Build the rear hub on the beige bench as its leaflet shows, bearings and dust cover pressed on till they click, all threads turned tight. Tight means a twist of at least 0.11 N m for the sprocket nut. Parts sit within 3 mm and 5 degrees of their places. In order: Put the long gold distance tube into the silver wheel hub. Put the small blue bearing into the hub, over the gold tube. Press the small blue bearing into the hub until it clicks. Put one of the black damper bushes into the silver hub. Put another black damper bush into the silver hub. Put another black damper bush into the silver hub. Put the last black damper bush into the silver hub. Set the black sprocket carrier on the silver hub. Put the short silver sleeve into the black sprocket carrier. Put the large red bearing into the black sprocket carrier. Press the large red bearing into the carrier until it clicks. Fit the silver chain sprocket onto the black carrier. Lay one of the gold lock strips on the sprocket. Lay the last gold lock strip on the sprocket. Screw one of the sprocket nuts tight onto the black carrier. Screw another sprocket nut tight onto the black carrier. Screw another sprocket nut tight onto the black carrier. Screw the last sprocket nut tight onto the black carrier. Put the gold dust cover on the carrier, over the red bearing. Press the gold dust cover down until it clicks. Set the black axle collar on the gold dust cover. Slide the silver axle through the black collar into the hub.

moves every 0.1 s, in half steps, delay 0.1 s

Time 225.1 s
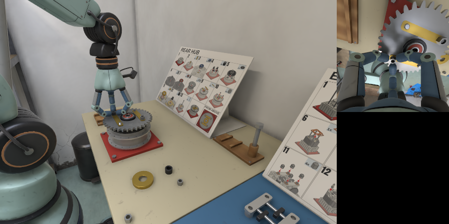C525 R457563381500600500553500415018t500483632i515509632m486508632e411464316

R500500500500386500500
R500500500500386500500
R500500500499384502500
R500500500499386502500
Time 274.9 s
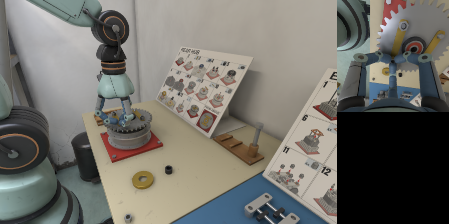C525 R465563366500600500600500502009t500488632i510507632m489506633e399464324

R497498500498610499500
R499500502500612500500
R499500502500610500500
R499498502498610499500
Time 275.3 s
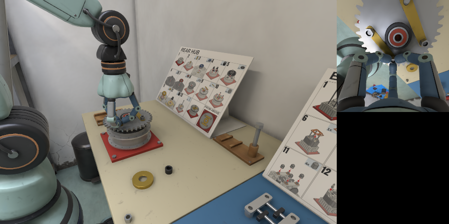C525 R465563366499600500569500427009t500488632i511507632m489507633e399464324

R499498502498610499500
R499500502498612499500
R499500502498614499500
R499498502500612500500
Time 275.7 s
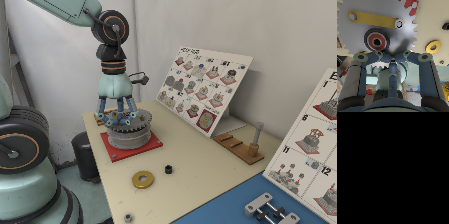C525 R465563366500600499492499400009t500488632i511507632m490506632e399464324

R499498502500608500500
R499500502498592499500
R500500500498570499500t500504497i493496495
R500500500500538500500
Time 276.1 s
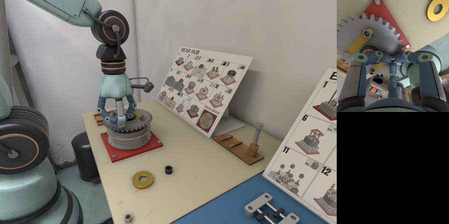C525 R465563366500600500430500428009t500488632i511506632m490506632e399464324

R500500500500512500500
hold
hold
R499500502500492500500t500503498i495497497m505496496
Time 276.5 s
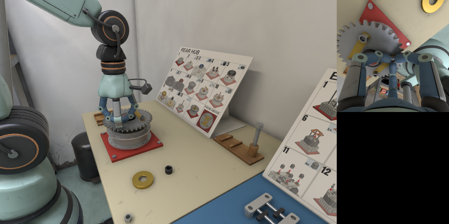C525 R465563366500600500427500432009t500487632i511506632m490506632e399464324

R499500502500482500500t500501500i498499499m502499499
R500498500500462500500t500499500i501500500m499501500
R500498500500440500500t500497500i503501500m497502500
R500500500500416500500t500496500i504502500m497502500
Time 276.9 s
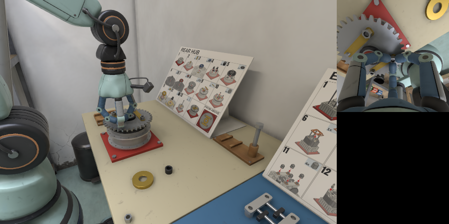C525 R465563366500600500448500414012t500486633i512507632m489506632e399464323

R500500500502396501500i503501500
R500500500502386501500
R500500500502386501500m498501500
R500500500502382501500
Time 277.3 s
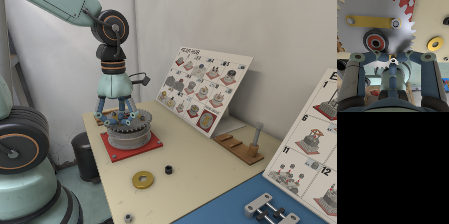C525 R465563366500600500527500404018t500483633i515508632m486508632e399464324

R500500500502384501500
R500500500501384498500
R500500500501386498500
R500500500502384501500
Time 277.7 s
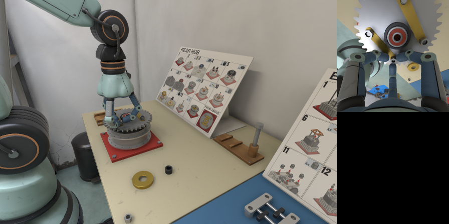C525 R465563366500600500591500458019t500483633i515508632m485508632e399465323

R500500500500384503500
R502500501500384500500
R500500500500384500500
R500500500502384501500
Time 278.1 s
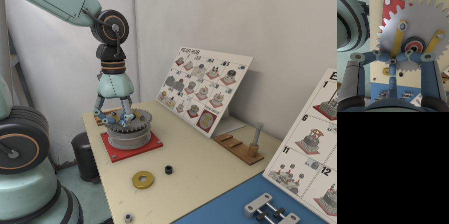C525 R465563366500600500590500543019t500483633i515508632m485508632e399464323

R500500500502386501500
R500500500500386500500
R500500500500386500500
R500500500502386501500
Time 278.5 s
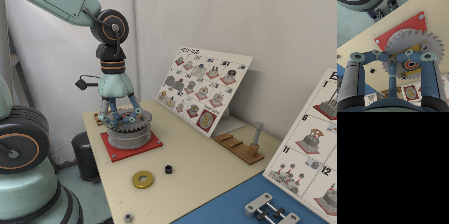C525 R465563366500600500527500596019t500483633i515508632m485508632e399464323

R500500500502384501500
R500500500500384500500
R500500500500384500500
R500500500502384501500
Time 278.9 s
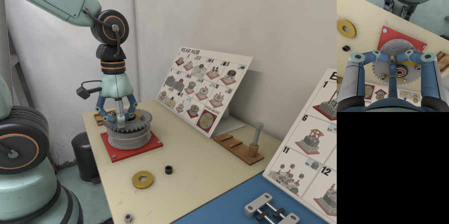C525 R465563366500600500444500583019t500483633i515508632m485508632e399464323

R500500500502386501500
R500500500500406500500
R500500500501428498500
R500500500501460498500
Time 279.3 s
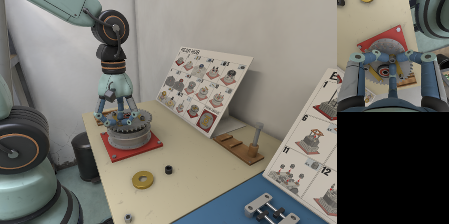C525 R465563366500600500404500526019t500483633i515508632m485508632e399464323

R500500500500488500500
hold
hold
R500500500500504500500t500506500i496498500m504498500
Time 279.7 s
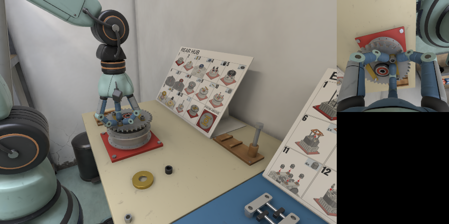C525 R465563366500600500402500521019t500483633i515508632m485508632e399464324

R500500500500510500500
R500500500500518500500t500505500i496498500m504498500
R498500499500528500500t500499499i496498500m504498500
R498500499500548500500i500501500m504498500
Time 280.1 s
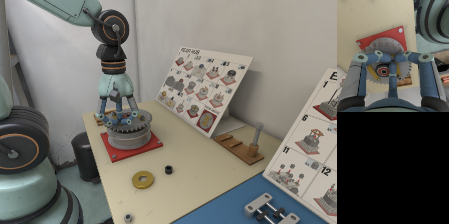C525 R465563366500600500406500534011t500486634i512506633m489506633e399464324

R500502500500570500500t500504497i496498497m504498497
R500502500498592499500t500512493i488494490m512493490
R500500500498610499500t500517489i481489483m518489482
R498500499500618500500t500517488i480488482m520488480
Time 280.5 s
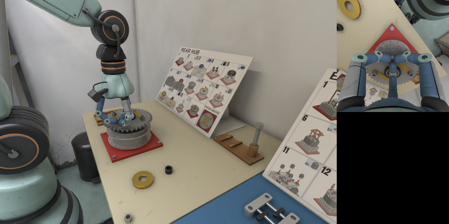C525 R465563366500600500446500584008t500488632i509507631m489505632e399464323

R499500502500618500500
R499500502499616502500
R499500502500618500500
R497500500498618499500i482487482m521489479
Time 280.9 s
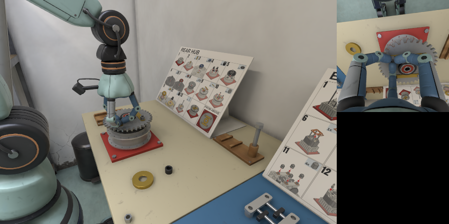C525 R465563366500600500532500595008t500488632i509507632m489505632e399464324

R497500500498616499500
R497500500500616500500
R497500500500620500500
R497500500500618500500
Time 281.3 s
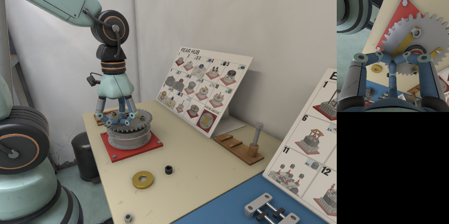C525 R465563366500600500593500536008t500488632i509507632m489506633e399464324

R497500500500618500500
R497500500498616499500
R497500500498618499500
R497500500500606500500i483485482m522488478
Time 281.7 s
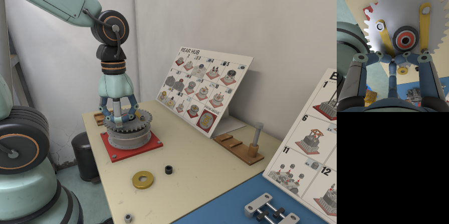C525 R465563366500600500587500450008t500488632i509507632m489506633e399464323

R497500500500590500500
R497500500499574502500
R497500500500562500500
R497500500498558499500
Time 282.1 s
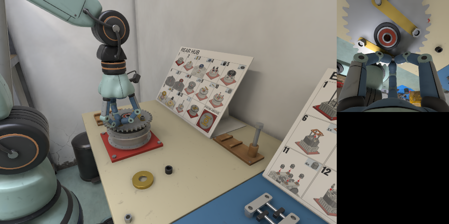C525 R466563366500600500545500410008t500488632i509507632m489506633e399464324

R497500500498554499500
R497500500500554500500
R497500500500554500500
R499500502499556502500
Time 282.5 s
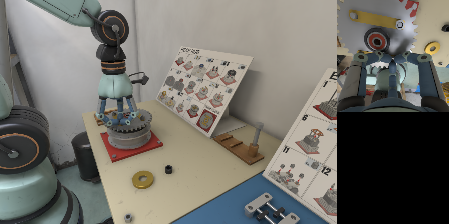C525 R466563366500600500505500400008t500488632i510507632m490506633e399464324

R497498503499556502500
R497498500500556500500
R497500500500556500500
R499500502498556499500
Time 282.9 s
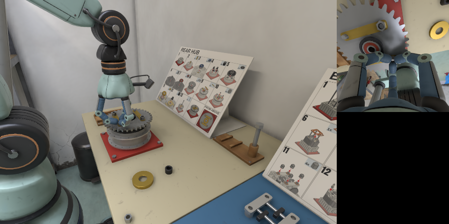C525 R465563366500600500464500407008t500488633i510507632m490506632e399464324

R499500502498556499500
R499500502500554500500
R499500502500552500500
R499500502500532500500
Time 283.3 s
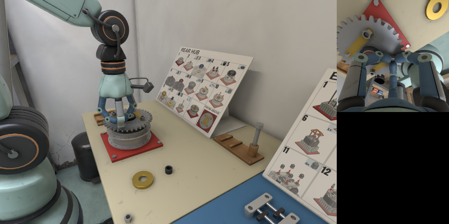C525 R465563366500600500430500429008t500488633i512506632m491507632e399464323

R500500500500512500500
R500500500
hold
Rt500512492i484489487m516489484
Rt500504497i494496496m506496495
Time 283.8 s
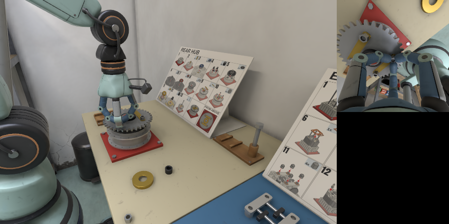C525 R465563366500600500426500432009t500487633i512506633m491507632e399464323

Rt500499500i501500500m499501500
Rt500497500i503502500m497502500
Rt500495500i505503500m495503500
Rt500494499i505504500m494503500
Rt500496499i502502500m495501500
Rt500499500
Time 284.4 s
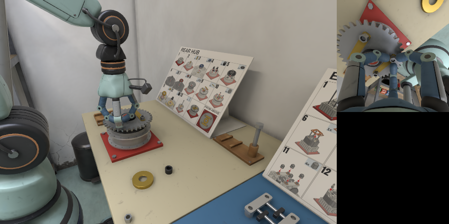C525 R465563366500600500426500432020t500482633i516509632m486510632e399464323

hold
hold
R500488500
R500472500
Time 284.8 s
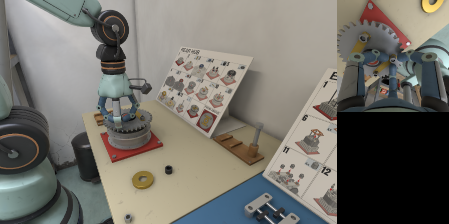C525 R465562366500600500426500432021t500482633i516509632m484509632e399465323

R500458500
R500452500
R500464500
R500476500
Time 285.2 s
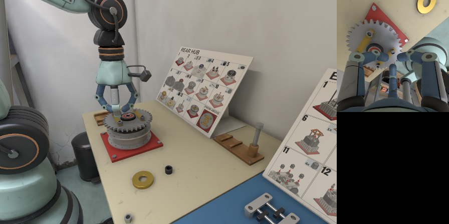C525 R465553366500600500426500432021t500482633i516509632m484509632e395466321

R500488500
R500496500
hold
hold
B496502500
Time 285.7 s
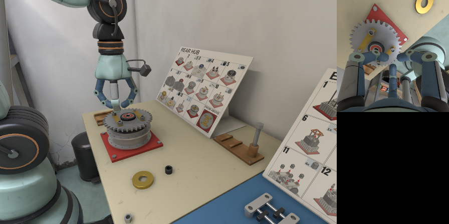C525 R465552366500600500426500432021t500482633i516509632m484509632e395466321

B486507500
B475512500
B472514500
B479511500
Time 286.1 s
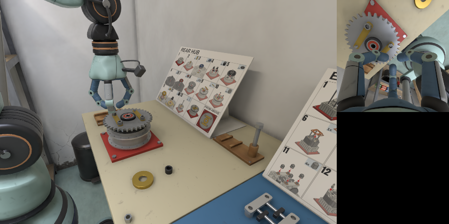C525 R457552365500600500426500432021t500482633i516509632m484509632e386466320

hold
hold
hold
hold
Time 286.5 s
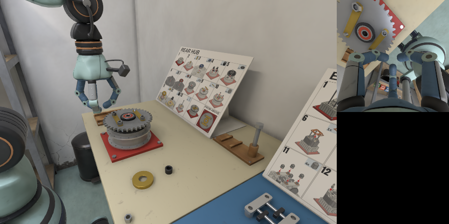C525 R454552365500600500426500432021t500482633i516509632m484509632e383466320

hold
hold
hold
hold
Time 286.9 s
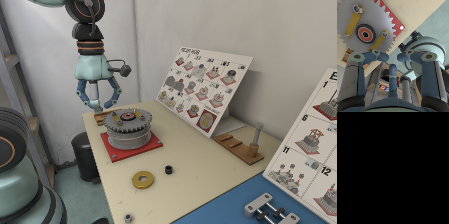C525 R453552365500600500426500432021t500482633i516509632m484509632e384466320

R514504496t500498500i501501500m499501500
R531508492
R557516486m499501500
R581522477
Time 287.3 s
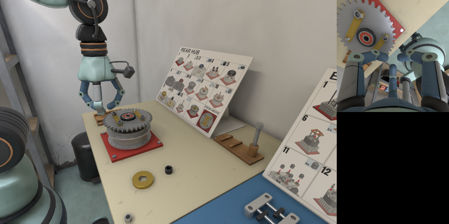C525 R458553363500600500426500432024t500480633i517510632m483510632e387464327

R593526469500496500500
R591528465501486498500
R581530459500454497500
R566526457500420497500
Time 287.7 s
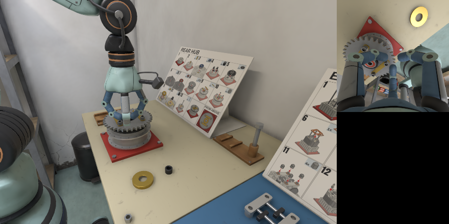C525 R477559357499600501433500426024t500480633i517510633m483510632e402462340

R552524455500404497500
R542524452500398497500
R530522450501398498500
R520520449500400500500
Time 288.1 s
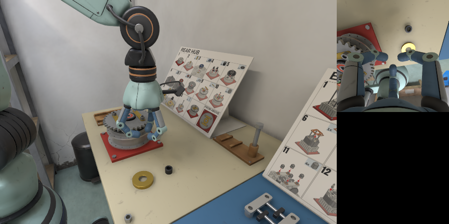C525 R488564347500600500497500400025t500480633i517510633m483510632e411463344

R512520447498398499500
R503520447500400497500
R498518445501402498500
R493516444500402500500
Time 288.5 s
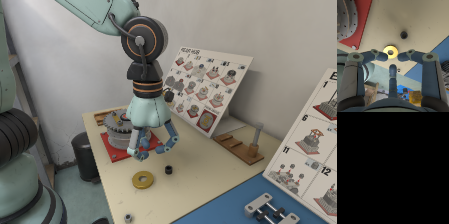C525 R490568335500600501566500425025t500480633i517510633m483510632e415463345

R490518444498398499500
R486518446498398499500
R483516443500400500500
R482516442500402500500
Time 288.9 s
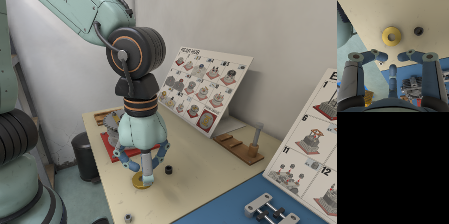C525 R487572323500600501600500491025t500480633i517510633m483510632e418464345

R480516443498410499500
R479514445498418499500
R484510460499442502500
R491506477499466502500
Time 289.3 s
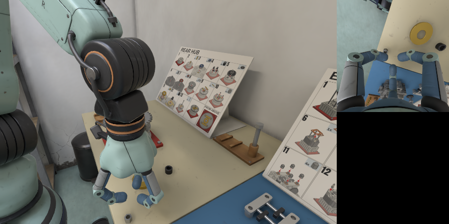C525 R483575311501600501586499552025t500480633i517510633m483510632e421464345

R495504490497484500500
hold
R500500500
hold
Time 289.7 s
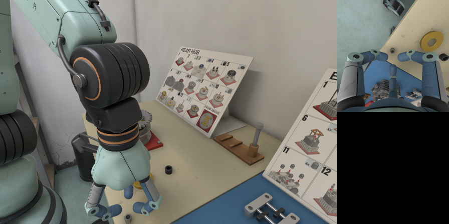C525 R482576309500600500579500561025t500480633i517510633m483510632e421464345

hold
hold
R497512500500502500500
R497524500500504500500
R497538500500506500500
